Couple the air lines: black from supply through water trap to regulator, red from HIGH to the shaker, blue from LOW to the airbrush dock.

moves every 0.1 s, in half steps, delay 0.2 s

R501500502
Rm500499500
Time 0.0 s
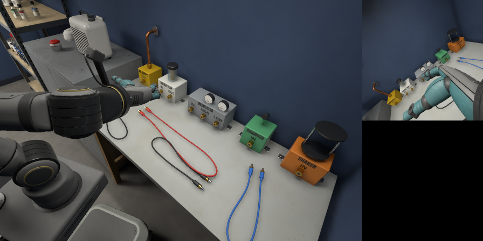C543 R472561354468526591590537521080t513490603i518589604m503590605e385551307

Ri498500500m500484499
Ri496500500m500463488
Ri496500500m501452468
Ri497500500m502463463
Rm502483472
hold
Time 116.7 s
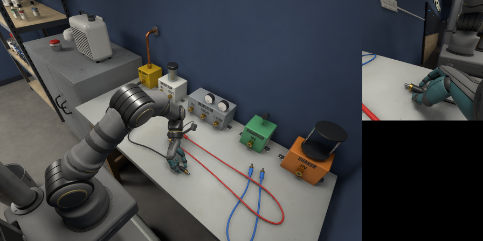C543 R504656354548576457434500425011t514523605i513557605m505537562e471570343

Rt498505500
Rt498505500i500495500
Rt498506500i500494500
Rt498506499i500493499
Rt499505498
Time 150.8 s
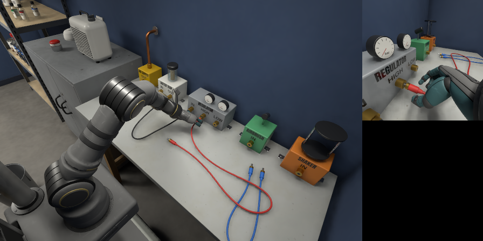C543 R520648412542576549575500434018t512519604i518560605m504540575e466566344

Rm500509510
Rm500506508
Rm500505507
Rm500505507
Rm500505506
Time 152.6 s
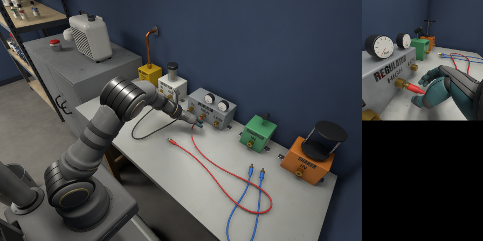C543 R520648412543576548575500434032t512518604i518560605m504565605e466567345

Rt501513498i499491498m500492498
Rt501513498i499492498m500492498
Rt501513497i499493498m500493499
Rt502515495i500492497m500493499
Rt501515495m501493498
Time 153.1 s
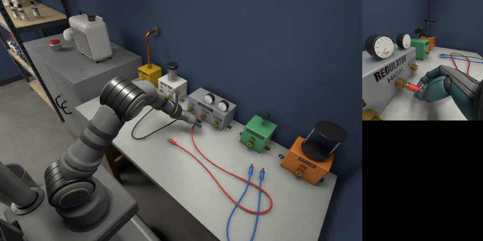C543 R520648412543576549575500434009t513531605i518552605m503554604e466567345

Rt501515495m501493498
hold
Rt501516495i499493498
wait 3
R504498503
R507496505e509506500
R510494511
R511494513
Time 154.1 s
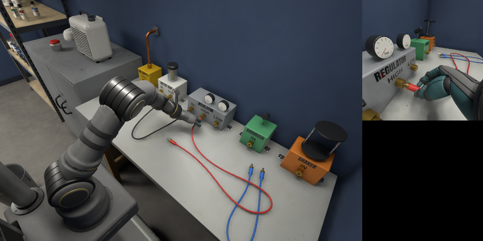C543 R520648412543576548575500434006t513532605i519551605m504551604e466567345

R513496516500500500500
R513498516
R513500518t506515495
R514500520m500494498
R515502521i500496499
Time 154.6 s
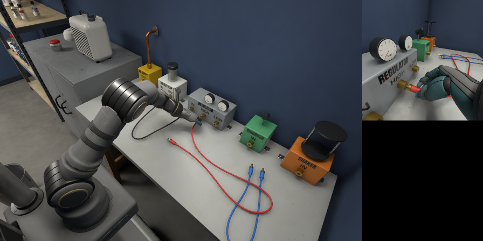C543 R521647414543577548575500433005t509532605i519549604m503552604e467568345

R515502521t505515495
R513504521m502494498
hold
R506508508i500498499
Ri500497499
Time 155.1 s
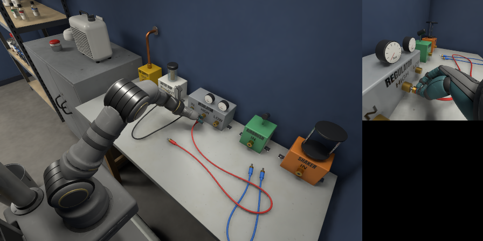C543 R523646416543577548575500433000t512537604i519546604m503554605e468569346

hold
R505508506
Ri499496499
R504506503t503510497
R503504501
R502502499
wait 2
Rm500494498
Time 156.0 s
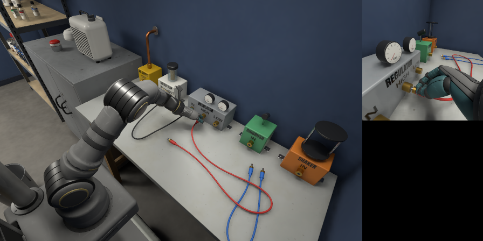C543 R523646416543576548575500434000t513538604i519545604m504554605e467569346

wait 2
Rt500493501i499506501m500505500
Rt501494500m500505499
Rt502496500
Rt502494500i500506501m500505500
Rt501491500i500506500m500502501
Rt499489501i500506501m500500501
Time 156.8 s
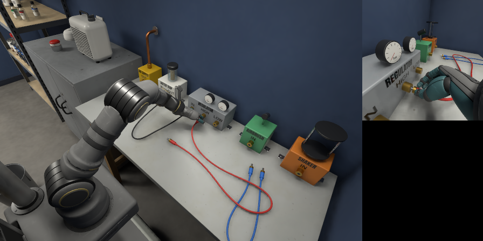C543 R523646416543577548575500434009t514533604i518551605m504558604e467569346

Rt497490500i500506500
Rt497493500
Rt497496500i500503500m499500500
Rt498498500
hold
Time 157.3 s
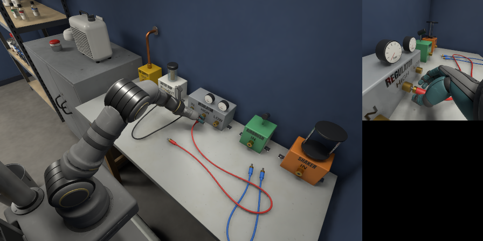C543 R523646416543576548575500434026t513521605i518559605m504559605e467569346

hold
R491506482
R482512469
R484512468
R490506480
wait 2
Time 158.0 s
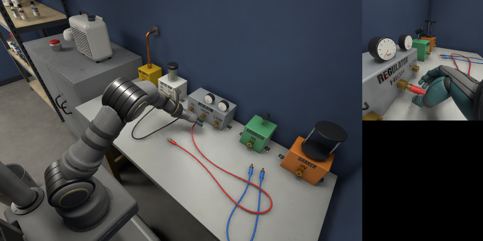C543 R521648413543576548575500434027t511519605i518560605m503559605e467567344

hold
Rt501508500i500495501m500494500
Rt501511499i501493499m500492498
Rt501511499i501492499m500492498
Rt501512498i500491498m500492497
Rt501511498i499493498m501493498
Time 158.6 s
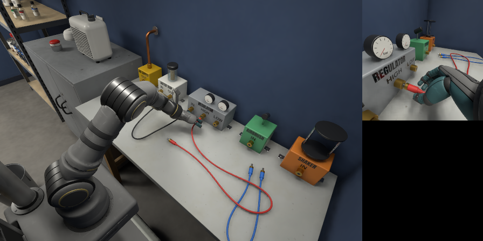C543 R520648412543576548575500434015t512527604i518555605m503554604e466567344

Rt502512497i499493498m501493498
Rt502514496i499492498m501493497
Rt502515495m500492496
Rt503515495
Ri499493497
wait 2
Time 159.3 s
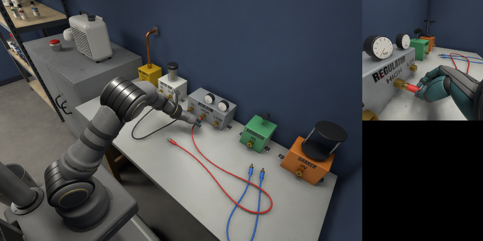C543 R520648412543576548575500434004t511532604i518550604m503549603e466567344

R504498504
R504496509
R506494513
R508494516
R512496519
R514498520
R514502520
R517502521t508514496i500496499
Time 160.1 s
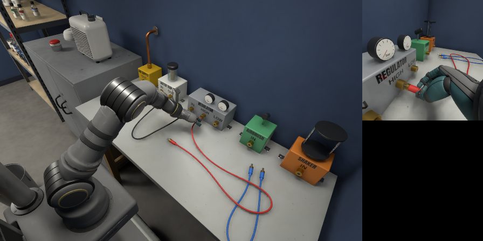C543 R520647413543577548575500434004t509532604i517549604m503549603e466567345

R518502522t507512496i500495498m501495498
R519500524
hold
R513502518
R513504518502498499500
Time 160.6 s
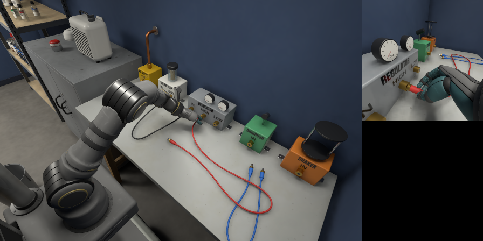C543 R522647415543577547574500433004t506532604i518548603m503549603e467568346

Rm501497499
R504502503500500500500
hold
hold
hold
hold
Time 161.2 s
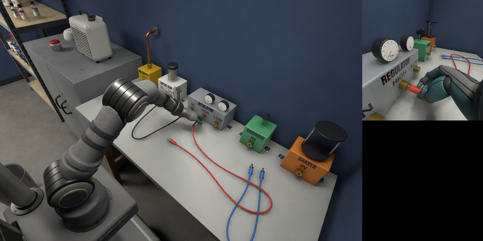C543 R521647415542577547574500433004t506533604i518548603m503550603e467568346

hold
R504502503
R503502501
hold
R500500500
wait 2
R499500498
R498500496
R497500495
R497500495
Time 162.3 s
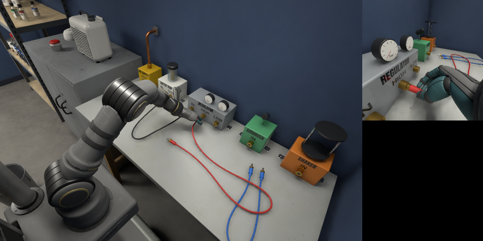C543 R521647414543577547574500433004t508533604i518549604m504550603e467568345

hold
hold
hold
Rt499492501i499505500m500505499
Rt500491501
Ri498505500m501505499
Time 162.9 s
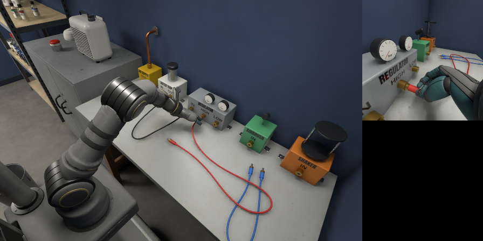C543 R521646414543577547575500433002t512535603i518548603m504550603e466567345

Rt500491500i499504499m500506500
Rt498490500i500506500m500507502
Rt498491500i501508502
Rt499495500i501505502m500503502
Ri501503501m500501502
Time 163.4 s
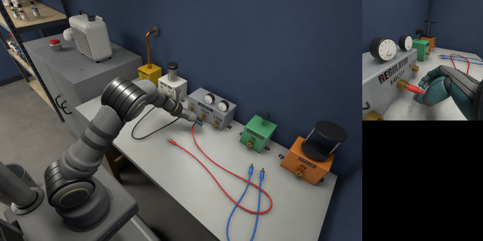C543 R521647414543577547574500433021t511523604i516555603m504558602e466567345

Ri501501501
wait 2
R496472496
R491442491500498500500
R474416479502494499500
R459410471504488496500
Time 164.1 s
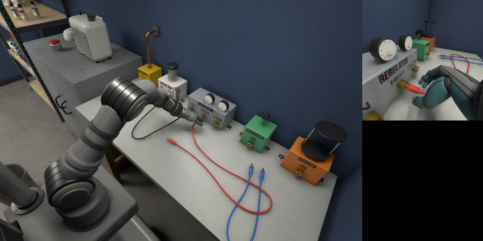C543 R521646414543577547574500433031t510518604i518561606m504561605e466567345

R447428479508476494500
R442456491512466492500
R441480503512458492500
R441494507508454494500
R442498509505452497500
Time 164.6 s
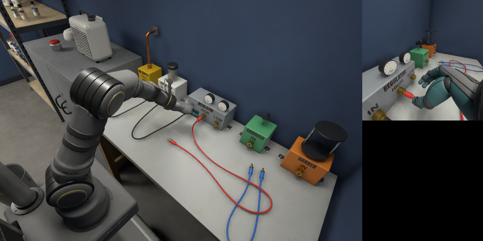C543 R513631410539574555581500442031t510518604i518561606m504561605e455555335

R443500511502452499500
R445500512500450500500
R445500512498450501500
R445500512498450501500
R445500512498450501500
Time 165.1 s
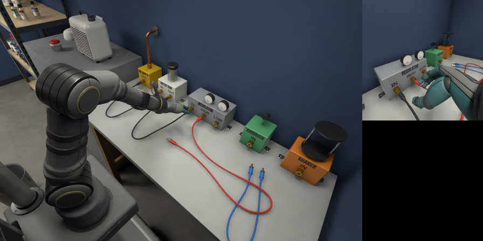C543 R500630413521570568596499471031t510518604i518561606m504561605e446550328

R444500513501450502500
R444500513501450502500
R444500513499450503500
R444500513498450501500
R442500513498450501500
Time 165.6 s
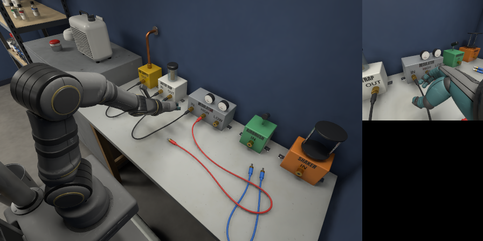C543 R488630415496570571600499506031t510518604i518561606m504561605e439548324

R440502514498450501500
R441502516498450501500
R441504516498450501500e540504482
R439502517500450500500e563510473
R439500517500450500500e583518465
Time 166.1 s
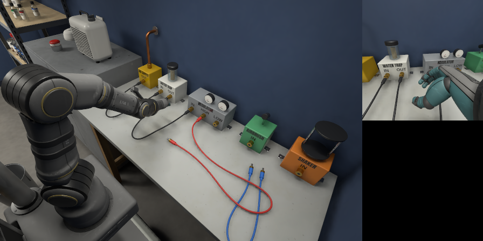C543 R475630418472571564592500540031t510518604i518561606m504561605e438548322

R436496519499450498500e596526463
R431496519498450496500e602534467
R421500522491452491500e583534483
R417502522489458487500e559528502
R436504519489470487500e532518511
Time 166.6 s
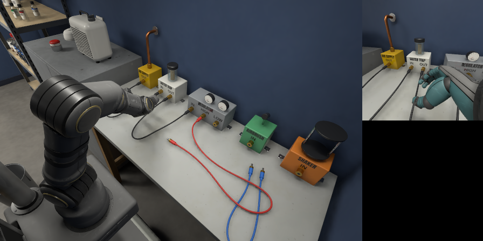C543 R461630421453572550573500568031t510518604i518561606m504561605e453551317

R462502510
hold
hold
hold
hold
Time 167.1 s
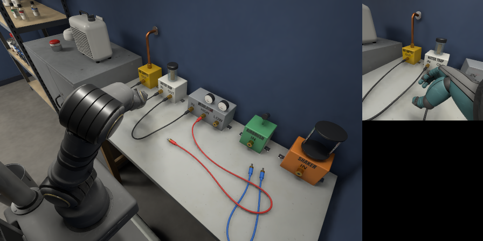C543 R450631423449578536558500581031t510518604i518561606m504561605e461554317

B500497500
B500488500
B500476499
B500463499
B500451499
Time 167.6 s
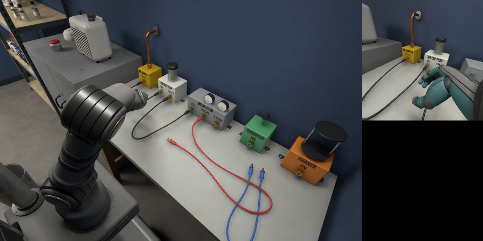C543 R451631422449578536558500582031t510518604i518561606m504561605e462555316

B500442499
B499436499
B499434499
B500433499
B500436499
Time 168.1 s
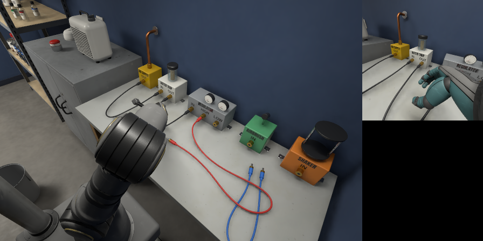C543 R473631403449578536558500581031t510518604i518561606m504561605e481555299

B500441499
B500449499
B500459499
B500470499
B500484499
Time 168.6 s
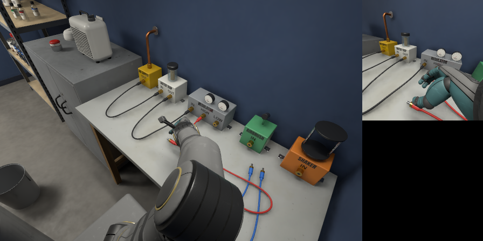C543 R496631382449578537559500581031t510518604i518561606m504561605e505555278

hold
hold
hold
hold
hold
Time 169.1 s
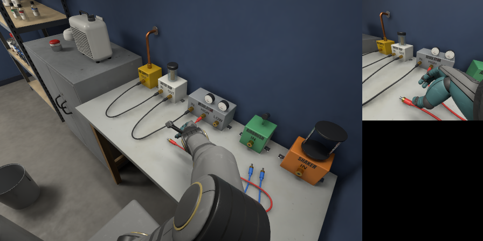C543 R501631378449578537559500581031t510518604i518561606m504561605e511555272

R498534501t503503500i495498500m501477477
R496564504m501475457
R494588505501498502500i495497499
R496586506t502512498i500490498
R500564504t501500500i499499500m500500494
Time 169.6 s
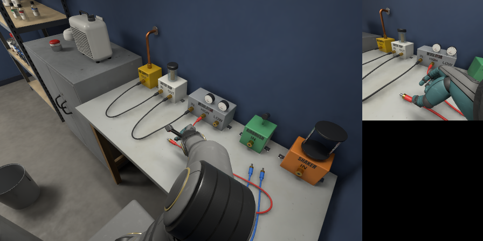C543 R500638379449578536558501581016t512520604i514560606m505537575e508553276

Rt501509498i501490498m500500497
Rt499495501i499504501m500500499
hold
Rm500500501
R502500499499500498500
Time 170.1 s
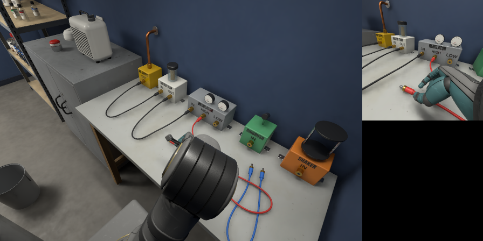C543 R499647379448577537558500582007t513525604i513554605m505537562e506555287

hold
Rt500499500
hold
R496508511501502502500
R486524530504502504500
R479536539504504504500
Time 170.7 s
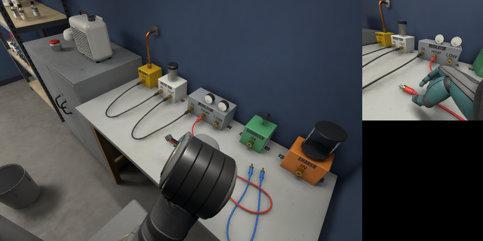C543 R500647379449578536558500581014t512521604i513558606m505537563e506555287

R480538532
R486534521
R489530510
R494524505
R497514504
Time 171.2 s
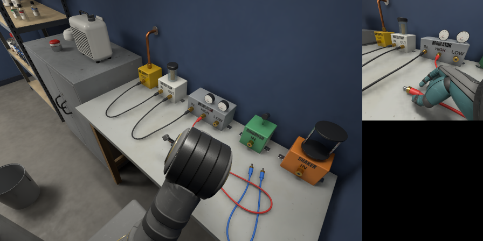C543 R496653385448576539559500580014t512521604i513558606m505537563e507558296

hold
hold
hold
R498506501498498501500
R496508502
hold
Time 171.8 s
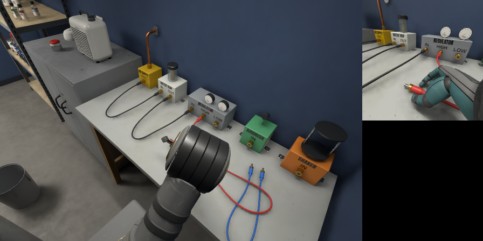C543 R496656386448576539560499580014t514520604i513558605m505537563e507560298

Rt498501500
hold
Ri499502500
Rt497501500
hold
Rt499505500i500496500
hold
Rt499505500
Rt499505500i500495500
Rt499505500i500495500
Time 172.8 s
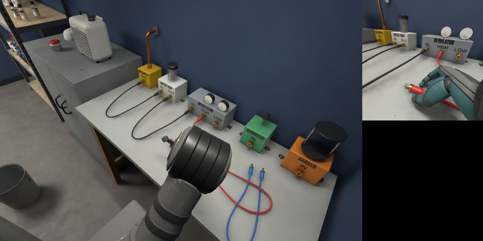C543 R495656386448576539559500581012t514522605i513557605m505537563e508560298

Rt498506500i500495500
Rt498506500i500493500
Rt498506499i500493499
Rt498504499i500493499
Rt499509496i501489496m500500499
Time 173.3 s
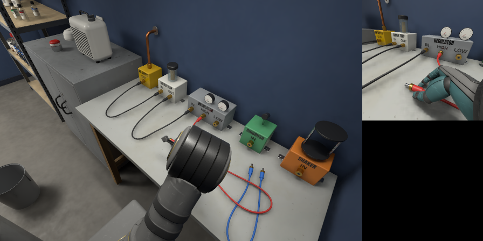C543 R496656386448576539559499581005t514528605i513554606m505537563e507560298

Rt501517494i503481493m500500497
Rt502523490i504475489
R496502497i504477490m500500497
R496494497m500500497
R497476499t501521491
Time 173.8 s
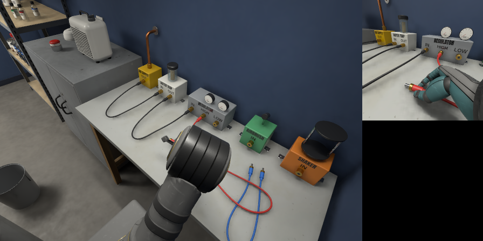C543 R495656386448576539559499581001t514530604i514552606m505537560e507560299

R499454498m500500497
R502432499t501515495i503483494
R502422499t500510497i502488496m500500497
R502420499
R502418499t501512496i502487496m500500498
